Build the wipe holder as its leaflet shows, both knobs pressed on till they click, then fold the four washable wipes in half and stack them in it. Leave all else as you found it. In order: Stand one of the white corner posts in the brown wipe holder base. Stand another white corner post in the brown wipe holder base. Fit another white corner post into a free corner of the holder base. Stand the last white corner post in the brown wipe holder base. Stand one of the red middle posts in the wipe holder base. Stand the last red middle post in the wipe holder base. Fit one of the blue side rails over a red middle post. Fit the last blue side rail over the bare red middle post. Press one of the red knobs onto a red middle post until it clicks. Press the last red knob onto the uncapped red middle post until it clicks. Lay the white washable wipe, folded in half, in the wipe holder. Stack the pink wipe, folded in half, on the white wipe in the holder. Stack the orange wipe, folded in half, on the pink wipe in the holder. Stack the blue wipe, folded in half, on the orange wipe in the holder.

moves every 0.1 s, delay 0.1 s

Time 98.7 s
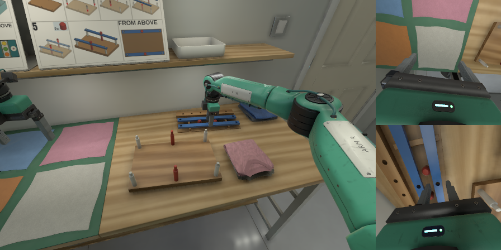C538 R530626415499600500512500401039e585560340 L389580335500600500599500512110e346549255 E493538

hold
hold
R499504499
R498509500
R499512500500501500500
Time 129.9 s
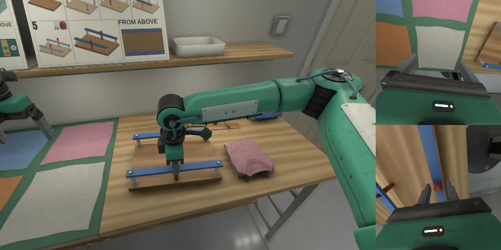C538 R492611335500600500512500401040e585544339 L389580335500600500599500512110e346548255 E493538

R501488499
R502478502
R507476514502499500500e506486496
R513483527503499500500
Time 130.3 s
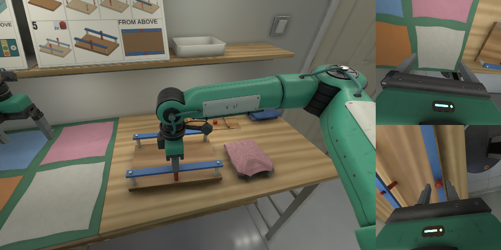C538 R493605335500600500513500401040e585542338 L389580335500600500599500512110e346548256 E493538

R519491539505500500500
R523497546506501501500
R524499547506500501500
R524500545507500501500
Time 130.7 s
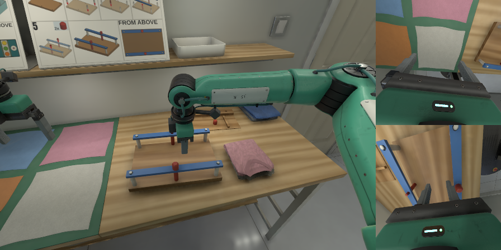C538 R500603352499600507512507401040e592541336 L389580335500600500599500512110e346548255 E493538

R525501543507500501500
R525502542507500501500
R526502542507500500500e512503496
R526503543506500500500e511503496
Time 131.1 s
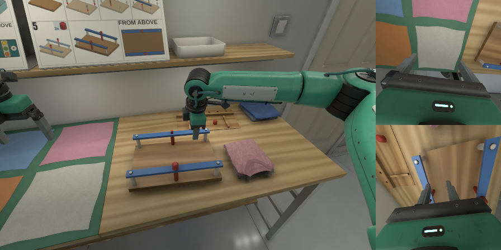C538 R510604371498599516513516402040e599543334 L389580335500600500599500512110e346549255 E493538

R525503543505500501500
R525505542504500501500
R526507541503500500500
R525510540503500500500
